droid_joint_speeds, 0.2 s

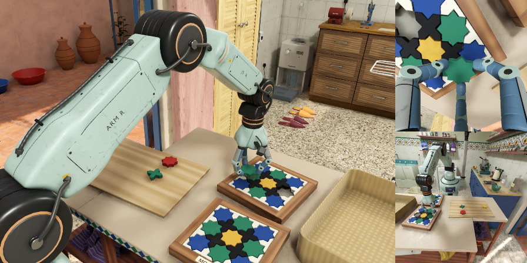R joints 17 46 74 3 52 -112, 573 -177 73, 1 1 -100, -5 100 1, 44, tips 0 -31 147, 26 15 146, -26 15 147. Torso joints 285. Base. Camera -229 -378 641, 80 37 -48, 42 -91 0

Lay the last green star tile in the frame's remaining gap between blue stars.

[0.38, 0.21, -0.40, 0.08, 0.23, -0.48, 0.79, 0.000, 0.000, 0.000, 0.006, -0.002, 0.000, -0.006, -0.002, 0.000, 0.000, 0.000, 0.000, 0.00]
